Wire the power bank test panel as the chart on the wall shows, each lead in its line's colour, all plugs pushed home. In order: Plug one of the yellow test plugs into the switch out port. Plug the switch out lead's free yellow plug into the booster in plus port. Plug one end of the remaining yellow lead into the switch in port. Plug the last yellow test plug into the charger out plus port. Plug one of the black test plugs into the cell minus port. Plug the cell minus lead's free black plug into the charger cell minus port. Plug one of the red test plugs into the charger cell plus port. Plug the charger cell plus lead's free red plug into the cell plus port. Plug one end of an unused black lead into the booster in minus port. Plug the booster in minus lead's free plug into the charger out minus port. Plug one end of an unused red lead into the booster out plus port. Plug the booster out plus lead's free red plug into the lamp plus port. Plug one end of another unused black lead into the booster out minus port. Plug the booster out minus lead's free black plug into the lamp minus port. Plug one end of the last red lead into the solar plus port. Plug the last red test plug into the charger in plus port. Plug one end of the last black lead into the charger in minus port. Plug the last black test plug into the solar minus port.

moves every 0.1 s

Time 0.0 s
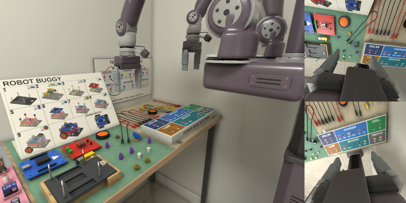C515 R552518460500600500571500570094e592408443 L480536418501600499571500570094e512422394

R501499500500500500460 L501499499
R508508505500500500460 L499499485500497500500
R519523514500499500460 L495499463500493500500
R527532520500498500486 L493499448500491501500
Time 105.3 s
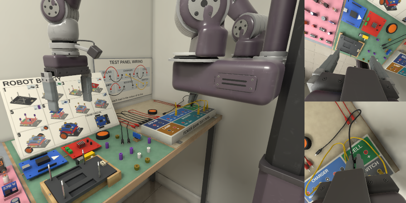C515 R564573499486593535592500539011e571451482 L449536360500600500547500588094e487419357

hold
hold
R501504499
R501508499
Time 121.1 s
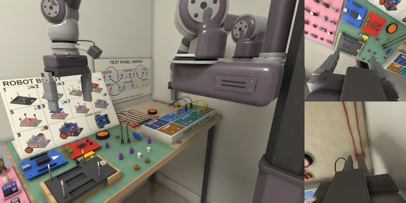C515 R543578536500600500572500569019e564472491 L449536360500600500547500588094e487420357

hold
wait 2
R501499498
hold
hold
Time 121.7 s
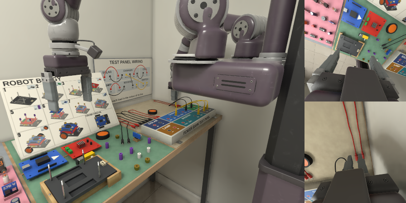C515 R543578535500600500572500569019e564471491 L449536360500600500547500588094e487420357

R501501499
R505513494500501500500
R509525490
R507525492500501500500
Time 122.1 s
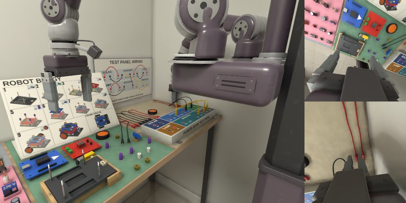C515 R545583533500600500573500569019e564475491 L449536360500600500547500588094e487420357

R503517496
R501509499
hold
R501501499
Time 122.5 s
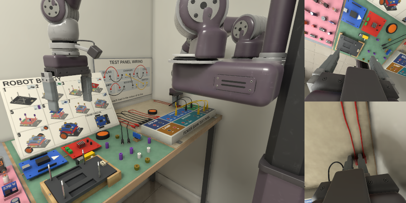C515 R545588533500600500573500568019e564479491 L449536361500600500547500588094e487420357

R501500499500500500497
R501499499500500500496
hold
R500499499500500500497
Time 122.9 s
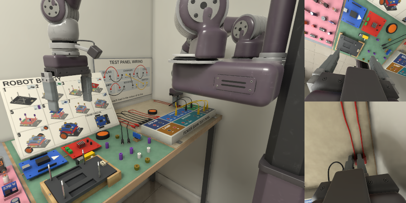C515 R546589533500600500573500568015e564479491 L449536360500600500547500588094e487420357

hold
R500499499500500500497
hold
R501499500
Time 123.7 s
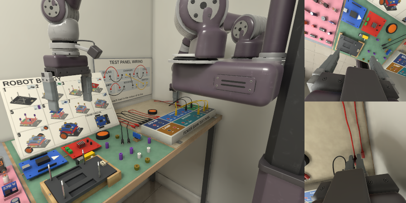C515 R545577533500600501573499569011e565471491 L449536361500600500547500588094e487420357

R497448496502498501500
R488461484503498501500
R478476471503498502500
R472489461502498502500
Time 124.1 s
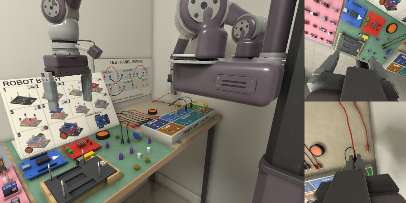C515 R539563524497600506571498571011e562453485 L449536360500600500547500588094e487420357

R469496458502498503500
R468499457502498503500
R470499457502498503500
R473500455502498504500
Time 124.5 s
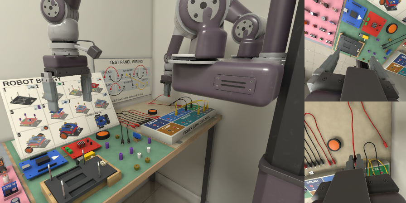C515 R526563506493599509569498572011e553447475 L449536360500600500547500588094e487420357

R477501453502498504500
R484508454502498504500
R491517457501498504500
R502531468501498504500
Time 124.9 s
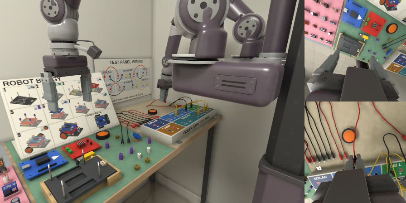C515 R520568488488599512567500574011e546446466 L449536360500600500547500588094e487420357

R510540481502498504500
R511535489
R508522493502499502500
R507507494
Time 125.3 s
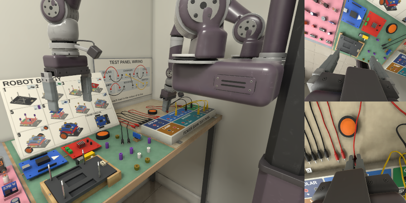C515 R523581484484598514566500575011e543457466 L449536361500600500547500588094e487420357

R507498494
R507493495
R507491495
R509491493
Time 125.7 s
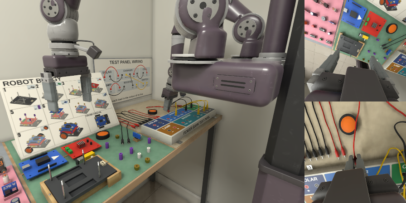C515 R525578482483597515566500576012e544455466 L449536360500600500547500588094e487420357

R510492492
R511493491
R509494493
R507495495
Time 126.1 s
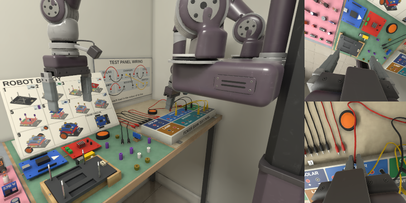C515 R528576480483597515566500576012e546452464 L449536360500600500547500588094e487420357

R505495497
R503487499
R502477499499501499500
R508465495499502500500e509467493 Le501500500
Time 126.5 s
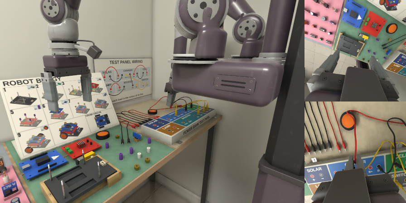C515 R529569479484598514566500575011e547446463 L449536360500600500547500588094e487420357

R516460492499504500500
R531469497500505499500
R541486502500506499500
R538509505500506499500
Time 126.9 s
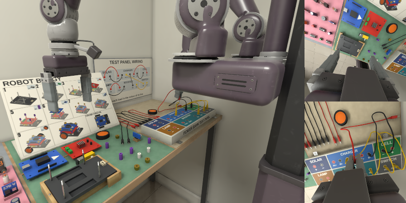C515 R542559478485598515572500570011e556434462 L449536360500600500547500588094e487420357

R528528505500505499500
R516532503500505500500
R506524500500505500500
R502512499
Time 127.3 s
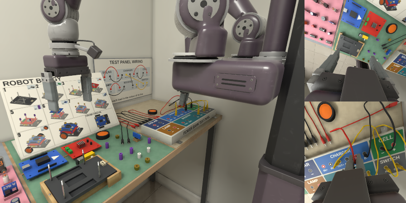C515 R547570479487598516576500565011e556444469 L449536361500600500547500588094e487420357

hold
hold
hold
hold
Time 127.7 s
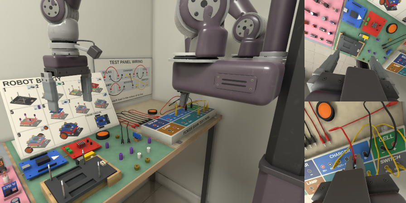C515 R548570479487598516576500565011e555445469 L449536360500600500547500588094e487420357

hold
hold
R500501500504501504495
R500503501507501507500
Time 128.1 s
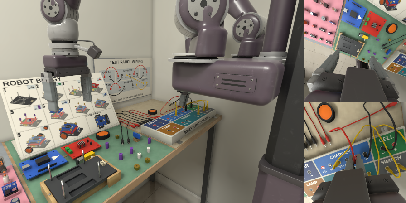C515 R547571479484597520577500564011e555446469 L449536360500600500547500588094e487420357

R501503501509500508500
R501503501508500507500
R501502500505500504500
R500501500
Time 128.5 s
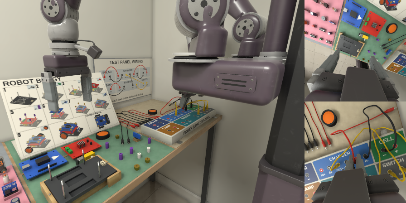C515 R547572480477593528577500564011e556450470 L449536360500600500547500588094e487420357

R500501500
R501502500
R501503499
R501504499
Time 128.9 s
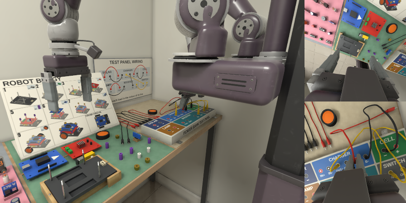C515 R547573479477593528577500564011e555452470 L449536360500600500547500588094e487420357

R501503500
R501502500500500501500
hold
hold
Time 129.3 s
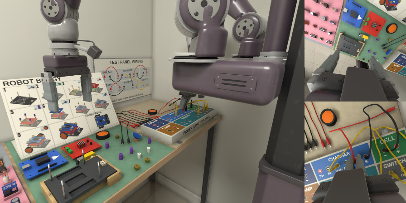C515 R547574479476593528577500564011e555453470 L449536360500600500547500588094e487420357

hold
hold
R500505500
R500509500
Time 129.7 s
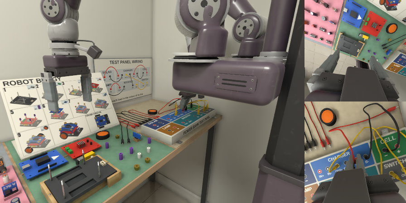C515 R547575479476593528577500564011e555453470 L449536360500600500547500588094e487420357

R501512500
R501514500
R501513500
hold
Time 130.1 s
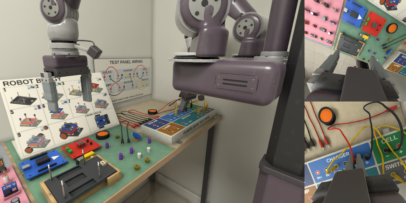C515 R547577480476592529577500564011e555456471 L450536360500600500547500588094e487420357

R500506500
R500503500
hold
hold
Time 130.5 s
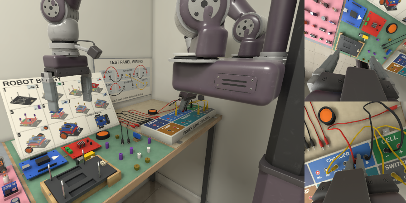C515 R547577480476593529577500564011e555456471 L449536360500600500547500588094e487420357

hold
R500500499
R500498499
hold
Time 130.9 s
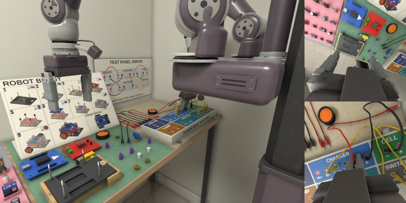C515 R547577480476593529577500564011e555455470 L449536361500600500547500588094e487420357

hold
hold
R501498499500500500510
R501498499500500500508
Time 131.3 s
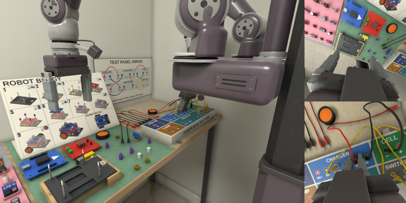C515 R547577479477593529577500564021e555455470 L449536360500600500547500588094e487420357

hold
hold
R500494500
R500484500
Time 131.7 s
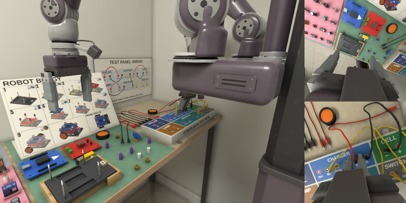C515 R547575479477593529577500564019e555454470 L449536360500600500547500588094e487420357

R500473502
R499466505
R499469515502494496500
R501479529506484488500
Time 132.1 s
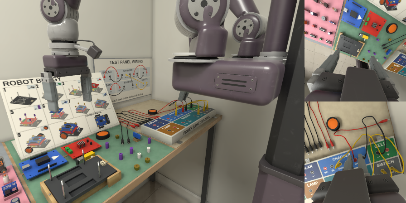C515 R547562484479593529572495569019e559441467 L449536360500600500547500588094e487420357

R503490539508476483500
R504497541507471482500
R503500541504468485500
R501500540501467491500
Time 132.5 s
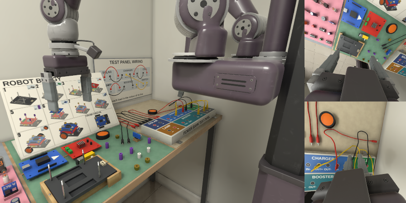C515 R547561501487595529533476591019e561439472 L449536360500600500547500588094e487420357

R503501540500467492500
R505501540501467490500
R504505538502467489500
R503512536503467489500
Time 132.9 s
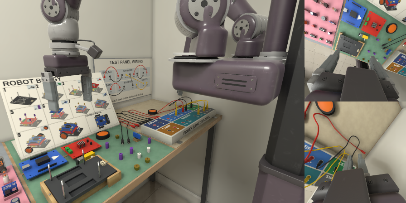C515 R548563518488596524482474595019e567442480 L449536360500600500547500588094e487420357

R502515528502473490500
R503512517501483491500
R503507509502490492500
R503506506503492492500
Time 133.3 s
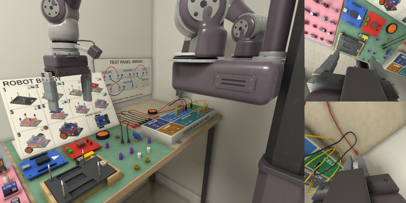C515 R549568524495597523456477587019e566450483 L449536361500600500547500588094e487420357

R502506505503492492500
R501507506503492492500
R502508506502492492500
R502507506502492492500
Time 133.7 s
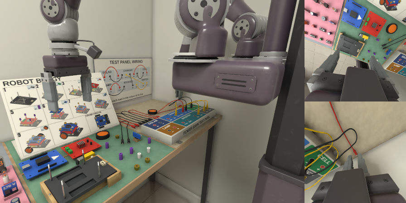C515 R550571527505596527444480580019e564456481 L449536360500600500547500588094e487420357

R503508507502491489500
R507513510504487476500
R508514512506485467500e471537496
R504507508505490477500
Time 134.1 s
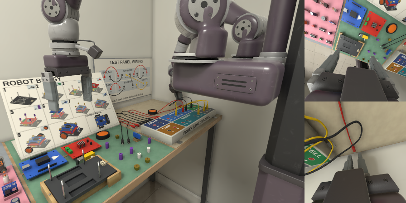C515 R552577532531588536426499568019e557467479 L449536361500600500547500588094e487420357

hold
hold
R502500498501500500500
hold
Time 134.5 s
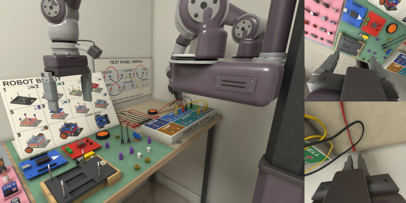C515 R552576532533587538426499567019e555469479 L450536360500600500547500588094e488420357

R501500500
R502502501
R507515502
R511526503499499500500
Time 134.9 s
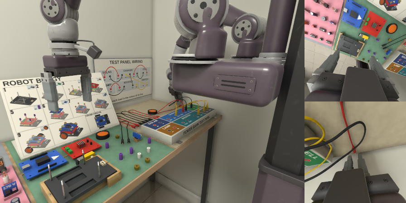C515 R554581533533587537426500567019e555472480 L449536360500600500547500588094e488420357

R509525503
R504516501
R501508499
R500503499501500500497
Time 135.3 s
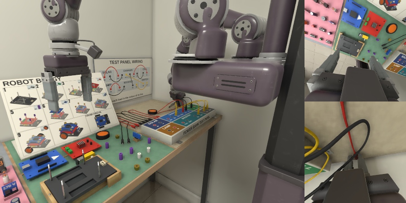C515 R555587533533587537425500566019e556479481 L449536361500600500547500588094e488420357

R500501499501500500496
hold
R501499500500500500497
hold
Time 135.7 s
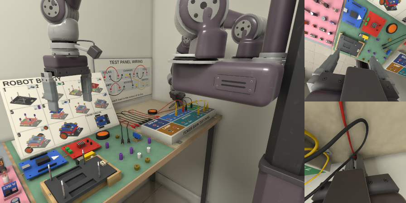C515 R555588533533587537425500566012e556480481 L449536360500600500547500588094e488420357

R501499500500500500497
hold
hold
R500498499499500502500
R498493498497500509500
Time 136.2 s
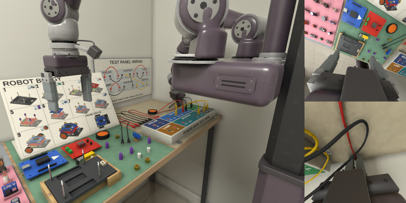C515 R555587533531588536425499566011e556479481 L449536360500600500547500588094e488420357

R497488498495504516500
R499485498498516519500
R502483499501528520500
R505484496500534523500
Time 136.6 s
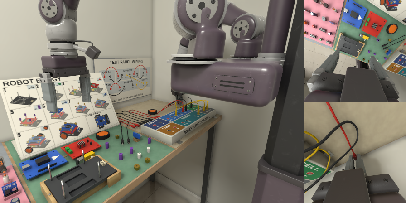C515 R552581532518593532448482583011e561470482 L449536360501600500547500588094e488420357

R506487491498535525500
R506491487497535525500
R504494485496536524500
R503496483495536522500
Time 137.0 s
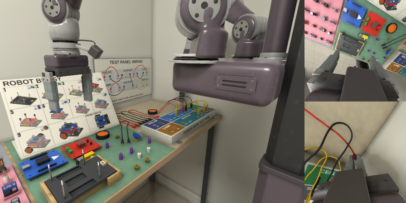C515 R555578528500597524503476597011e568462483 L450536361500600500547500588094e488420357

R504496483495536518500
R507498483495536514500
R508499484496535511500
R509501485496535509500
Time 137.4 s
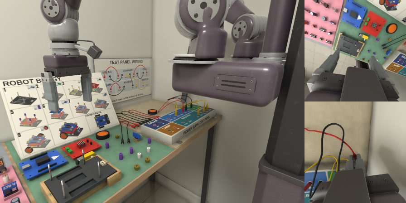C515 R558577521492598520555487582011e571457486 L449536361500600500547500588094e488420357

R508502487497533507500
R507503491497525505500
R505502494498515503500e499500505 Le501500500
R504500495499507501500
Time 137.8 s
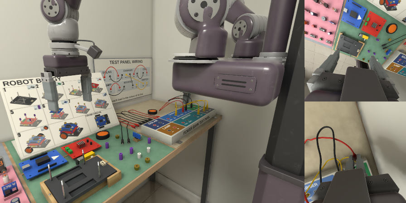C515 R560578518493598519579494560011e572456486 L449536360500600500547500588094e488420357

R504498496
R504496496
R504495495
R504496495
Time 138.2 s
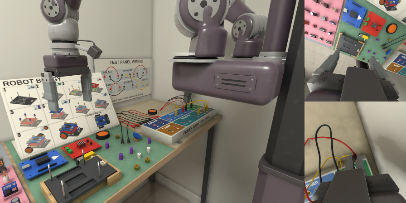C515 R561577517493598520580494560011e572455486 L449536361500600500547500588094e488420357

R505497494
R505497493
R506497493
R506498494
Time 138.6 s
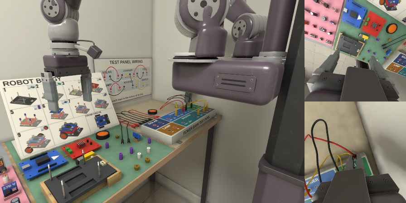C515 R562576515493598520580494560012e573453485 L449536360500600500547500588094e488420357

R505496495
R502488497
R504480496500502500500
R516481484499511502500
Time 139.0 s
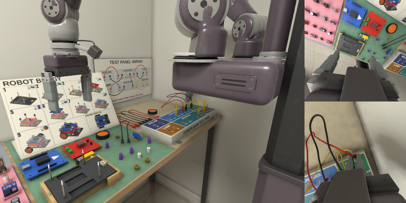C515 R564570513493598520582494558011e574449484 L449536361500600500547500588094e488420357

R526489473499520503500
R522500476499523504500
R513507486498521504500
R506507494499513502500
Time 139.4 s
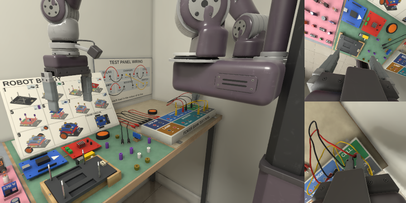C515 R572571504494598520595500530011e579446482 L450536360500600500547500588094e488420357

hold
R500500499500501500500
R501499499
hold
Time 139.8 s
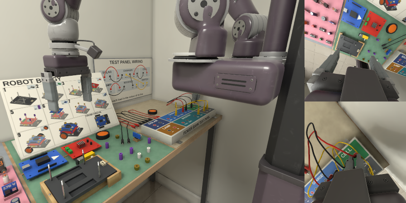C515 R572571504494598520596500528011e579447483 L449536360500600500547500588094e488420357

hold
R500499500
hold
hold
